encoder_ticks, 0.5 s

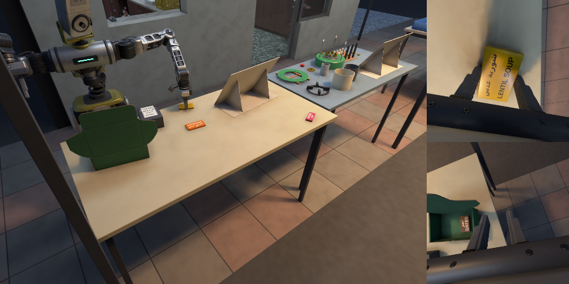R joints 106 65 -68 119 -91 101 53, 425 -269 394, 52 0 -85, 0 -100 0, 30. L joints 88 115 -122 117 -106 60 -101, 186 492 17, 1 0 -100, -96 29 -1, 57. Torso joints 468. Base. Camera 1569 -20 881, -70 36 -62, 46 89 -1
3259,2787,1280,3405,1011,3192,2651,30,3051,3359,659,3381,839,2726,898,57,468,0,0,2048

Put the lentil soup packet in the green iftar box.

3259,2785,1279,3403,1010,3193,2650,30,3070,3370,831,3471,917,2911,875,55,468,0,0,2048
